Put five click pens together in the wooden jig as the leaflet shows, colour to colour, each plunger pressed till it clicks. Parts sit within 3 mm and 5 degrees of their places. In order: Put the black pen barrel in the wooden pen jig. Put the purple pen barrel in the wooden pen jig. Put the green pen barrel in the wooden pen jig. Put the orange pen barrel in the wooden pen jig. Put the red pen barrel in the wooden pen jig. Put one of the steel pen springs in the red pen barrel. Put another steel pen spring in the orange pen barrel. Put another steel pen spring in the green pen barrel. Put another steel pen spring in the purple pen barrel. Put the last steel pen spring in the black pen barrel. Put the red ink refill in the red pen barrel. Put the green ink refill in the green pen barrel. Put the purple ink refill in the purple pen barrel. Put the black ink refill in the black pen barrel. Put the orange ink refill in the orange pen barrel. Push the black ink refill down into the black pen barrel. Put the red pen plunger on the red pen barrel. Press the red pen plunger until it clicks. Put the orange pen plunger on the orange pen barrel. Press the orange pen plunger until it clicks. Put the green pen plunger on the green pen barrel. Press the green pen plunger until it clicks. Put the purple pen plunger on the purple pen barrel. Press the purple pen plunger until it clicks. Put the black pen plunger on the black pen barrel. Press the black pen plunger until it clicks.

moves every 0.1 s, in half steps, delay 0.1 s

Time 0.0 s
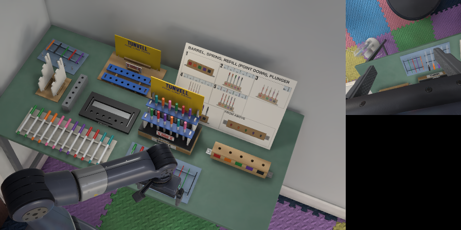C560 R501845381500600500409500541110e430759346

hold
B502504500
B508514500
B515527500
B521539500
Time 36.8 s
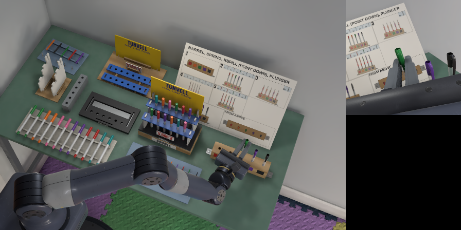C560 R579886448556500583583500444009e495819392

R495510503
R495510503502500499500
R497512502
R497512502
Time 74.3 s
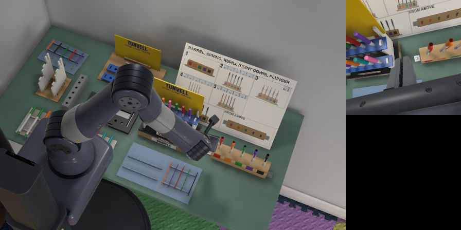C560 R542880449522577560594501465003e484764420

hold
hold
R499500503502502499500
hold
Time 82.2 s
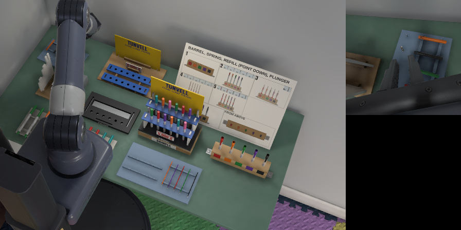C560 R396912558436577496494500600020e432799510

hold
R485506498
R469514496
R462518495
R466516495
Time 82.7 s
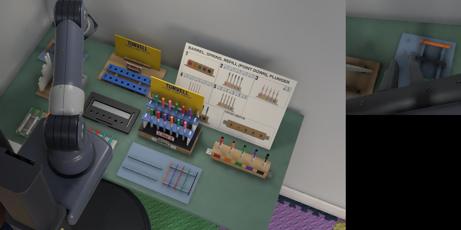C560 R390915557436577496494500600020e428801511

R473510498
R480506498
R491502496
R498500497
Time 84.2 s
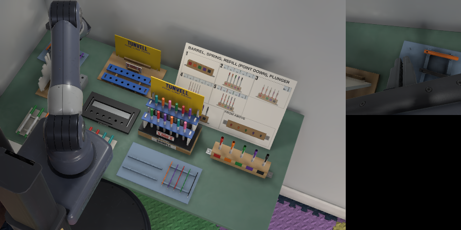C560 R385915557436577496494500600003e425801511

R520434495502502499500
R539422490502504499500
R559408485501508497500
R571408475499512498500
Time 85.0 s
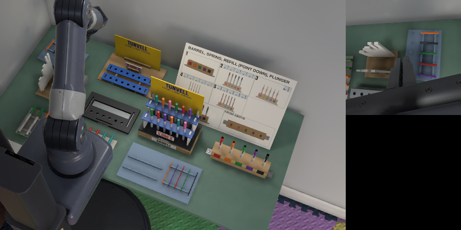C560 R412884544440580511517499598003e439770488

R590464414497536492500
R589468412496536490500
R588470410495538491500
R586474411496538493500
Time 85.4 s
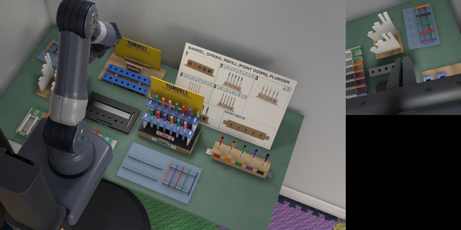C560 R431877525450583525543499590003e444757469

R581478415496534493500
R572482423496530493500
R568484427494530494500
R569486429495530496500
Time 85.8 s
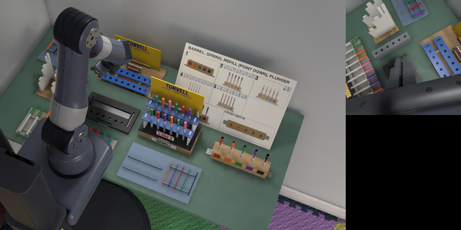C560 R447872508460585534564499577003e446750452

R578486424495532496500
R588484415495536496500
R595486411495540496500
R598490411495540496500
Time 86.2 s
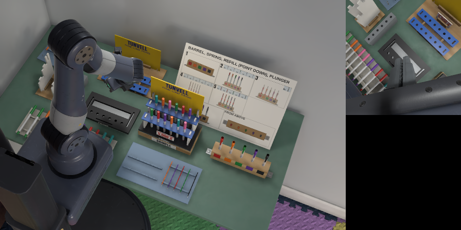C560 R465869491472587541582500557003e445748439

R602492414494540499500
R603496415496540498500
R606500420497538499500
R611502424500540500500
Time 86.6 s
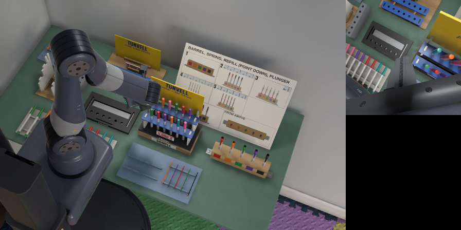C560 R487868472485588546595500530003e449748432

R613508432503540501500
R618514436504538500500
R619520445507536500500
R623526452511536498500
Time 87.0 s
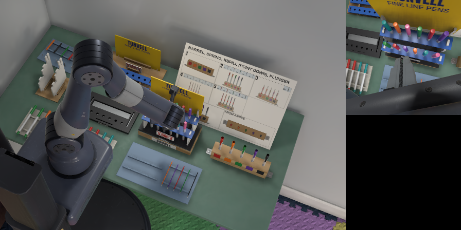C560 R511870459498586551600501503003e463752428

R626530457512538497500
R627532459512536497500
R628534461514536496500
R622532465514534496500
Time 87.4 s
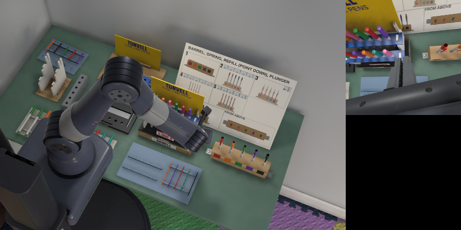C560 R538876450514580558597501476003e481762421

R595526472511528495500
R563518480507518496500
R534510491502510496500
hold
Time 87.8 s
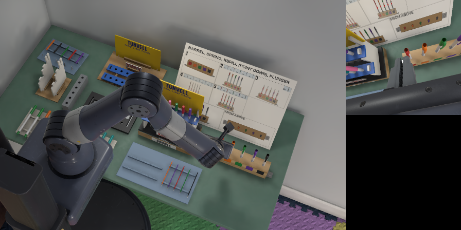C560 R553881445524576560593500462003e489769418

hold
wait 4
R497500502
hold
hold
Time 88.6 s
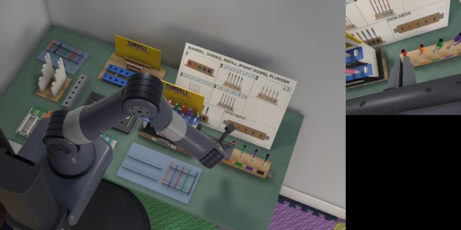C560 R553881446525576560592500462003e489768418

hold
R516500507
R535500511
R547500516
R549502514
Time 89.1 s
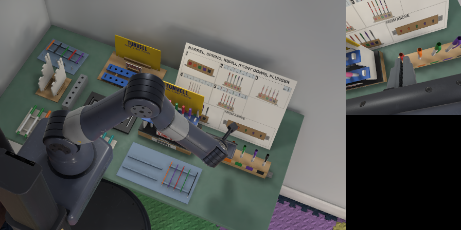C560 R559881447524577560593500462003e492771419

R542504511
R531508509
R516512507
R504516502
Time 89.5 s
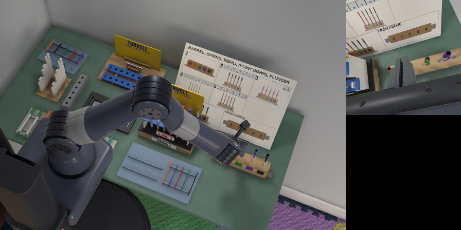C560 R567882450524577560593500462003e497776420

hold
hold
hold
hold
R497504499
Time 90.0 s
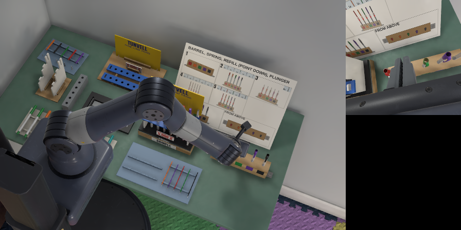C560 R567884450525576560592500462003e497776420

R497508499500500500511
R498506501
hold
hold
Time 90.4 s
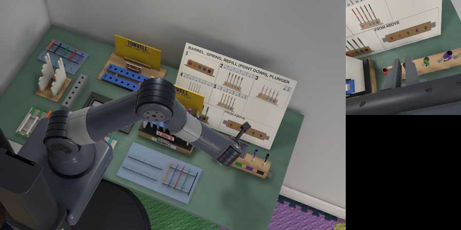C560 R567885450524576560592500462014e498777420

R498498497
R490492480
R477484467500498500506
R448472473500490500500
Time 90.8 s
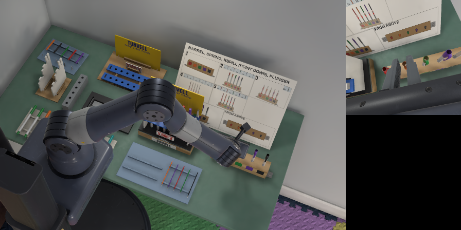C560 R566884447525576560593500462015e496775418

R420462493498482501500
R398456518497474502500
R386454535496468500500
R383454542496466500500
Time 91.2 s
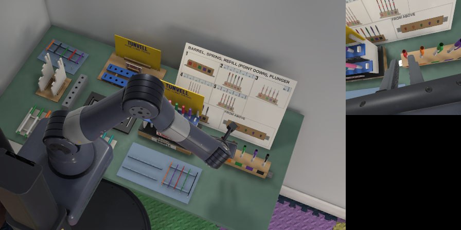C560 R548876447515577561597500476020e484764419

R381454543497464502500
R381454543497464502500
R382456545497466502500
R383458546496464500500
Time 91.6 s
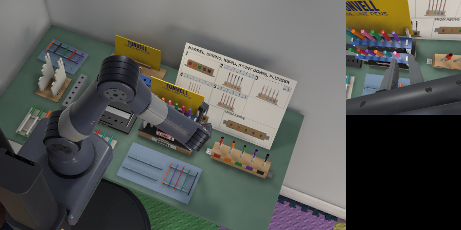C560 R523867456500579561600499502020e467754425

R382462549496462500500
R380466553496458500500
R384472555496456500500
R388482562496454500500
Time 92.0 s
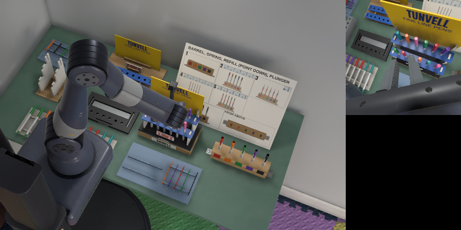C560 R497859467483582555595499530020e450748429

R390492570496452498500
R401506575496450498500
R414518577496450498500
R434526569496454498500
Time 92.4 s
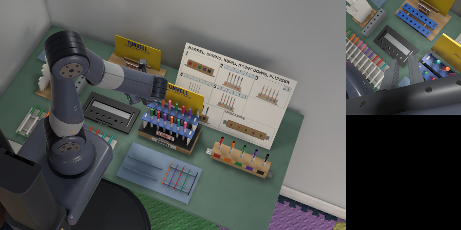C560 R475859482467584543579499562020e444747434

R449530562497462499500
R447540570500462500500
R435550580500460500500
R426558586500460500500
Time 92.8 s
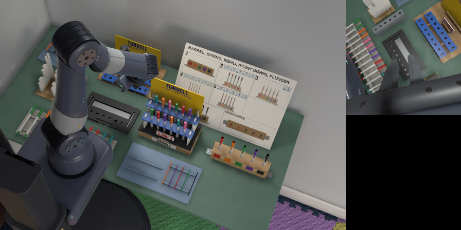C560 R462866497457585529556500583020e450750448

R425558584503464501500
R424558582504468502500
R421562582503470505500
R419562578504474507500
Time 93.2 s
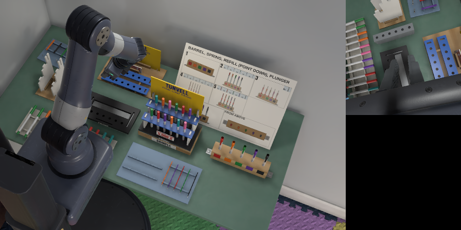C560 R446879514450585517533500594020e453759469

R418562577503476508500
R418562577503478508500
R416562578503480508500
R417562575503482508500
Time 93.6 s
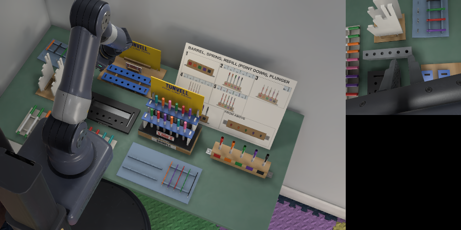C560 R429892531443582508515500599020e448773489

R419562574503480508500
R417562575503480508500
R419560571503482508500
R437548553501486506500
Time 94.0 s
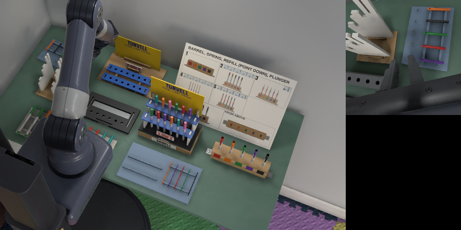C560 R411906547438578500500500600020e440790505

R458532535500490504500
R480514517
R493504504
hold
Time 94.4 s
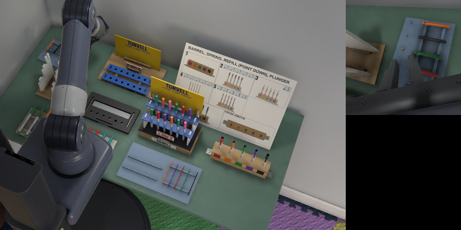C560 R403912554436577496494500600020e436797509

hold
hold
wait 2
R502496496
hold
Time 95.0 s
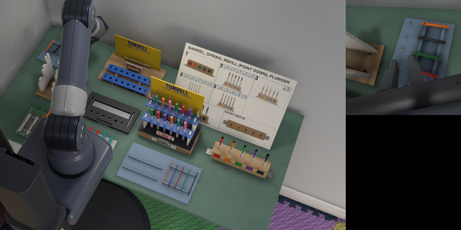C560 R403912554436577496494500600020e437797509

hold
hold
R486506497
R471516495
R464520494
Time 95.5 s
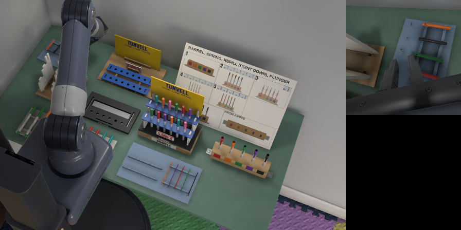C560 R400913554436577496494500600020e435798509

R465518496
R472510496
R479506496
R491502496
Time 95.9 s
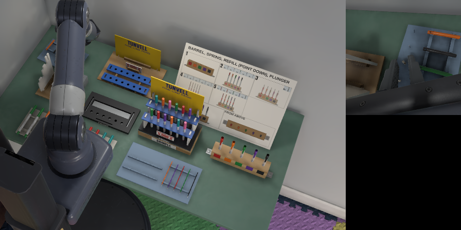C560 R394917553436577496494500600020e431800510

hold
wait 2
R501498497500500500480
hold
hold
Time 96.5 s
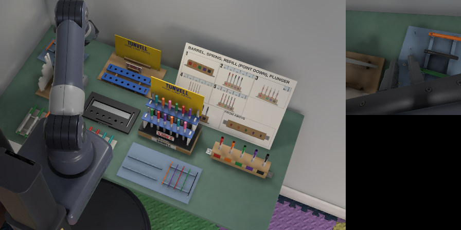C560 R393917553436577496494500600014e430800510

hold
hold
hold
hold
R502480499
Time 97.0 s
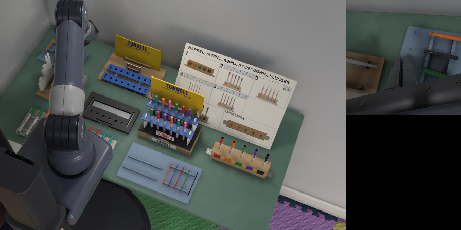C560 R393917553436577496494500600003e430800510

R504458500501500502500
R514440500501502502500
R531426500500506500500
R551416492500512500500
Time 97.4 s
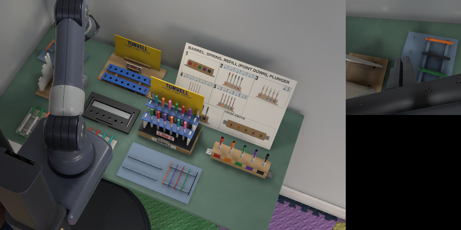C560 R397905554436577498497500600003e432791506

R567416480500520500500
R577426457500528500500
R578438436499534498500
R575448423499534498500
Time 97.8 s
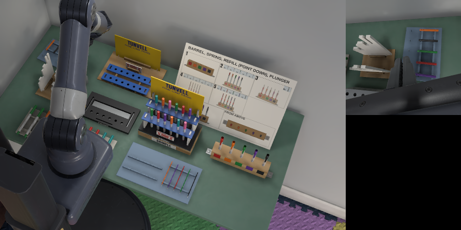C560 R412889545437577511517500599003e441774492

R576452418499536498500
R576458418499536498500
R577460415498536497500
R574462414498534497500
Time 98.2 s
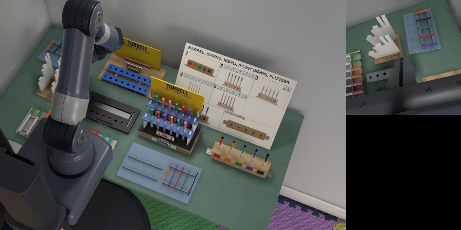C560 R429879527443578528543500590003e447760473

R571464416498534497500
R562470429498530497500
R550478441499524498500
R559478435497526499500
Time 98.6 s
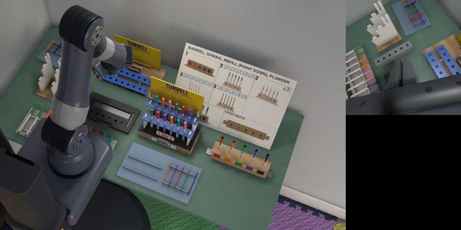C560 R444872510453579540564499576003e449752456

R572472423497532499500
R581472415498536497500
R587476416498536497500
R591480418497534499500
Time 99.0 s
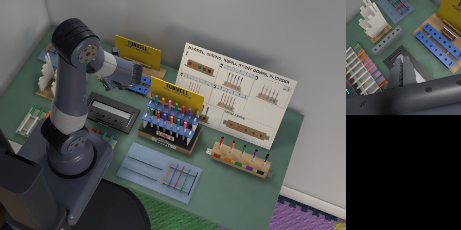C560 R459867494465579549581499559003e446748440

R594484421497534499500
R600488422497534499500
R602490425497534499500
R606496428497534499500
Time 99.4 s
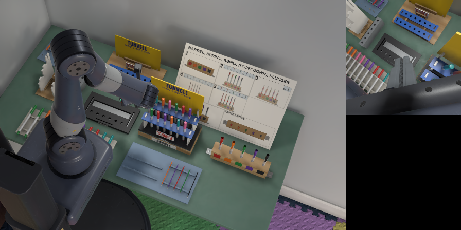C560 R480864478478580556593500537003e448747432

R610500430500534500500
R613506435500532500500
R613510440500530500500
R615516446500528500500
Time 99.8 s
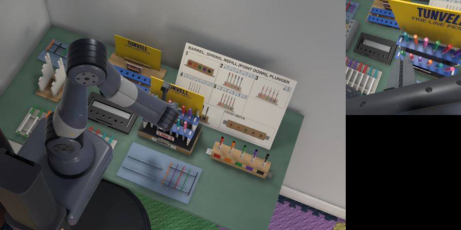C560 R503865463491579560599500514003e459750427

R618520448500528500500
R619524452502526499500
R617526458502526499500
R620530459502526499500
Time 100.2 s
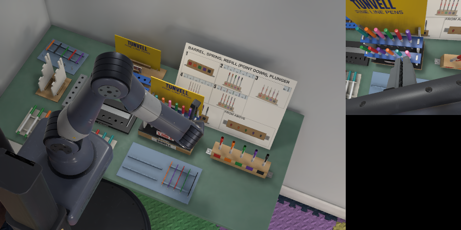C560 R528869453503579562600501494003e474757422

R620530459502524496500
R619530460502524496500
R618530462502526499500
R618530462502526499500
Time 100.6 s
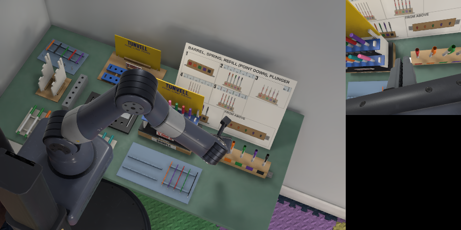C560 R554876444515578561597501476003e489768417

R611528462503522498500
R590522470502518496500
R561516481501514497500
R530508491
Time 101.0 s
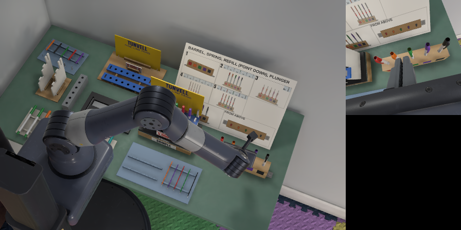C560 R573880437524576560593500463003e498778414

hold
hold
hold
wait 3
R498500504
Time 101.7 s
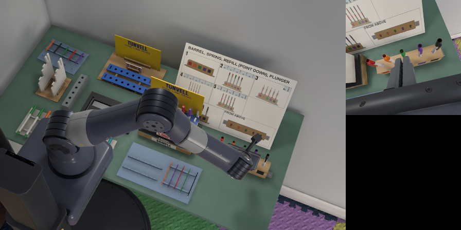C560 R574881437524576560593500462003e499779414

R496500505
hold
hold
hold
R505498511
